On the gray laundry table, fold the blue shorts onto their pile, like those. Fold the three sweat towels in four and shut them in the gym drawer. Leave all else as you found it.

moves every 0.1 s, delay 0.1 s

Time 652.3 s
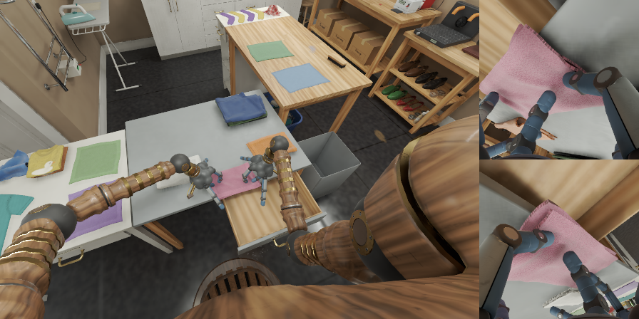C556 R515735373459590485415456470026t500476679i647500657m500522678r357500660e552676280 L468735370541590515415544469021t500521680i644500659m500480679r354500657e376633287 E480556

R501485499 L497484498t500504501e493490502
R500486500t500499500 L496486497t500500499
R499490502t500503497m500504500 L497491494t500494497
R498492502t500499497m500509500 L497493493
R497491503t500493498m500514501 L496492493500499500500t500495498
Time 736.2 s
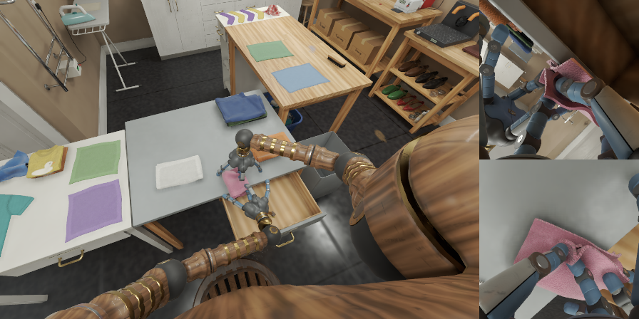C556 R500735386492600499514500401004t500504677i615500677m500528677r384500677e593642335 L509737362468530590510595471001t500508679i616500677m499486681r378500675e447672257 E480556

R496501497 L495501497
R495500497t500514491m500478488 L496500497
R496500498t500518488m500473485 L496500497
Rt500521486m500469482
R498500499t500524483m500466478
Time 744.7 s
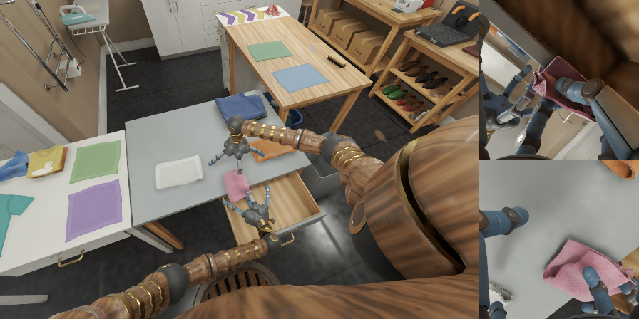C556 R497730400500600500520500402110t500435679i646500657m500565679r354500657e583634346 L510741355468530590510595471001t500508679i616500677m499486681r378500675e448673254 E480556

R502511496
R501511497
R500509498
R499508498501500500500
R500506499
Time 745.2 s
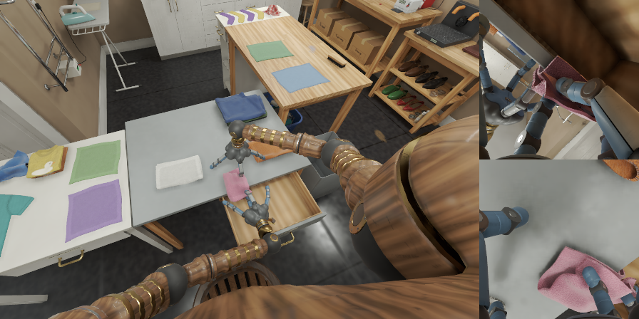C556 R498735399500600500520500402110t500435679i646500657m500565679r354500657e582637344 L510741355468530590510595471001t500508679i616500677m499486681r378500675e448673254 E480556

R499503500 L499498499
R499502501 L499496500
R498501502 L498495501
R498501504m499499501 L498495502
R498501505m499498501 L498495503
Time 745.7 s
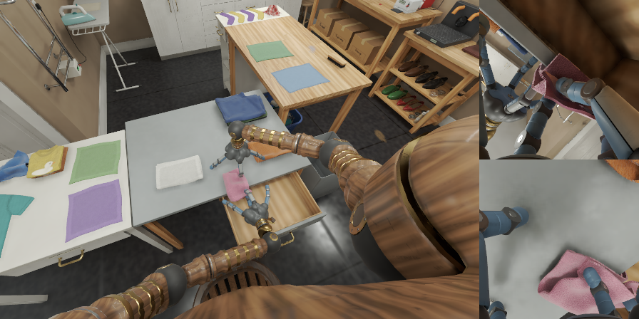C556 R497736400500600499520499402112t500435679i646500657m501567678r354500657e581637345 L509740356468530590510595471001t500508679i616500677m499486681r378500675e447673254 E480556

R498500505m499496501 L498495504
R498501504 L497495504
R498501504m499494501 L497496504
R498501505m499493500 L498498504
R498501505 L497498505
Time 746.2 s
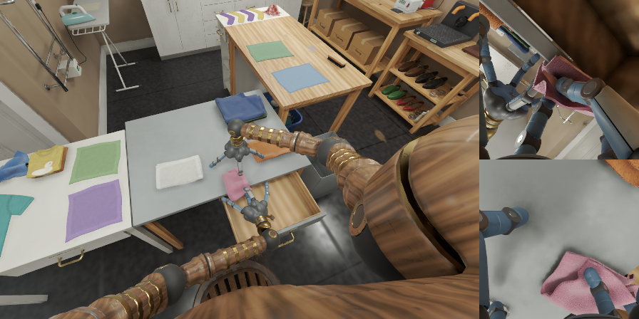C556 R497736403500600499520499402113t500435679i646500657m500568679r354500657e578636347 L508738359468531590510595471001t500508679i616500677m499486681r378500675e446673255 E480556

R498501504m499493500 L497498504
R498501503m499493500 L498499503
L499499501
L499499500
hold
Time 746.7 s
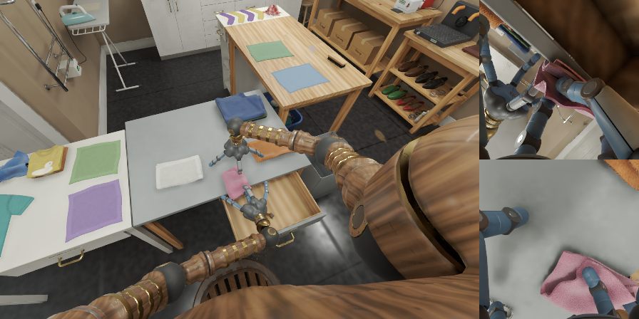C556 R496736404500600499520499402110t500435679i646500657m500565679r354500657e577635347 L508738361468530590510595471001t500508679i616500677m499486681r378500675e446672255 E480556

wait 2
L499500500
L499501500
L499501501
Rm500494500 L499501501
Rm500494499 L499501501
L499501501
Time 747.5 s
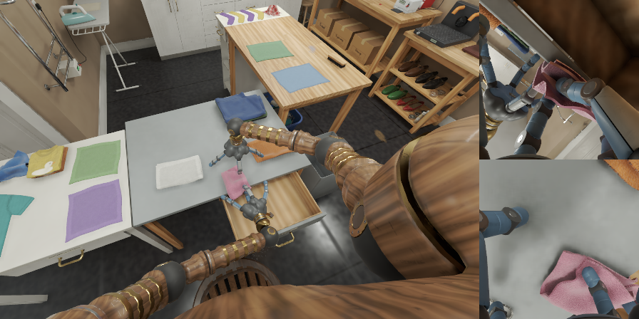C556 R496736404500600499520499402110t500435679i646500657m500565679r354500657e578635347 L508739361468530590510595471001t500508679i616500677m499486681r378500675e446672256 E480556

L498501501
Rm500496500 L498501502
L498502502
R499499499500500500500m500497500 L499499499
hold
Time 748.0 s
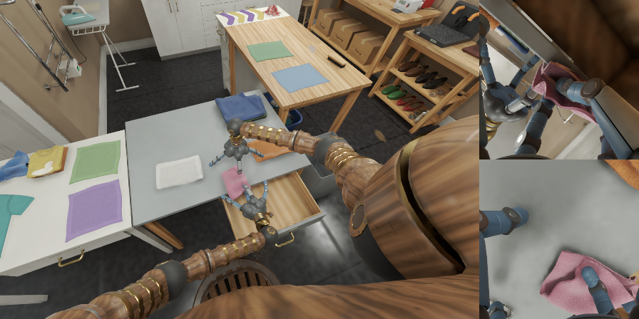C556 R496736404500600499520499402108t500435679i646500657m500563678r354500657e577635348 L507739362468530590510595472001t500507679i616500677m499486681r378500675e446672257 E480556

hold
Rm500499501
hold
hold
R500501500502500500500m501500500 L499501501
R500502501503500501500 L498502502
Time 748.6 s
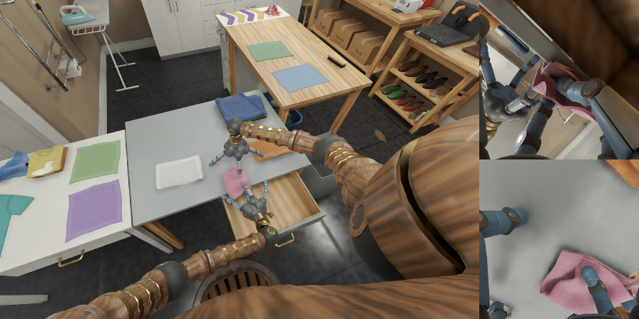C556 R496736404500600498520498402108t500435679i646500657m500563679r354500657e577635347 L507739362468530590510595471001t500507679i616500677m499486681r378500675e446672257 E480556

R499502502m501500500
R499501502
R498501503
R498501504
R498501504
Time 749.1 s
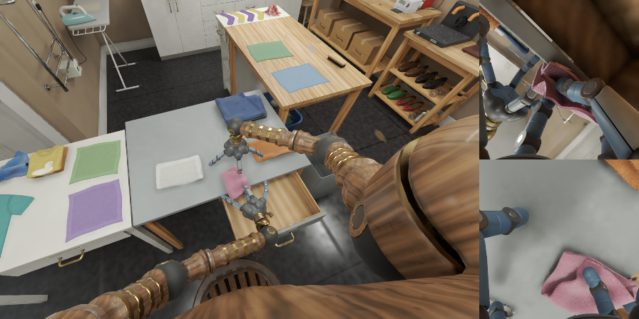C556 R496736405500600499521500402112t500435679i646500657m500567679r354500657e577635348 L507739362468530590510595472001t500507679i616500677m499486681r378500675e446672257 E480556

R498501504
R498501504m499493500
R498501505m499492500
R497501505m498491500
R497501505m498490500
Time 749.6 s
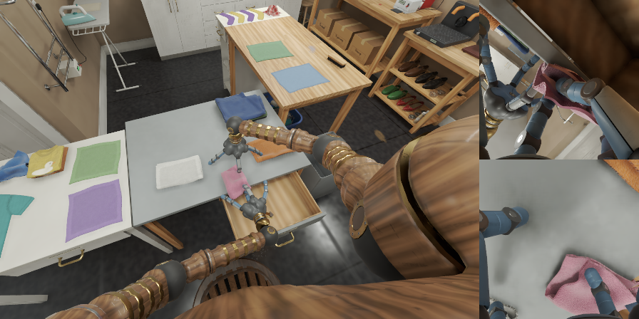C556 R495736407500600499521499402115t500435679i646500657m501570679r354500657e575635349 L507739362468530590510595472001t500507679i616500677m499486681r378500675e446672257 E480556

R497501505m498489500
R497501505m498487500
R497501506m498486499
R497501506m498485499
R497501505
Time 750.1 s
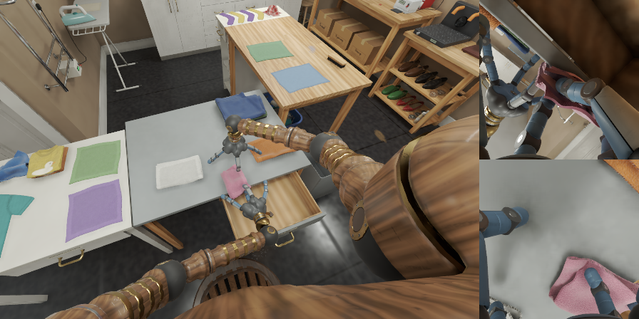C556 R494736410500600499521499402114t500435679i646500657m500569679r354500657e572634351 L507739363468530590510595472001t500507679i616500677m499486681r378500675e446672257 E480556

R497501504m499489499
R498499503m500499500
R498498503m500502500
R498499502m500505500
R498499501m500505500
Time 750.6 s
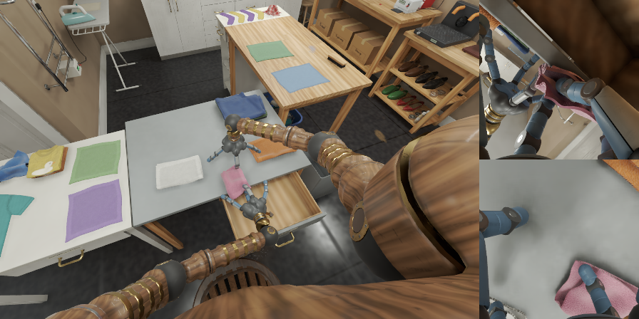C556 R493736412499600501520501402103t500435679i646500657m499558679r354500657e571634351 L507739362468530590510595472001t500507679i616500677m499486681r378500675e446672257 E480556

Rm501505500
Rm501505500
Rm501503500
hold
hold
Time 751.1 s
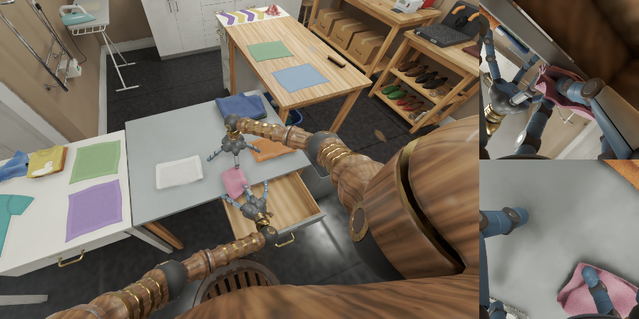C556 R492736413499600501520501402109t500435679i646500657m500564678r354500657e571634351 L507739362468530590510595472001t500507679i616500677m499486681r378500675e446672257 E480556

R500496499
R500491499
R499487499 L498500500
R498485498 L498499500
R497487496 L499498500
R497490493 L499496500
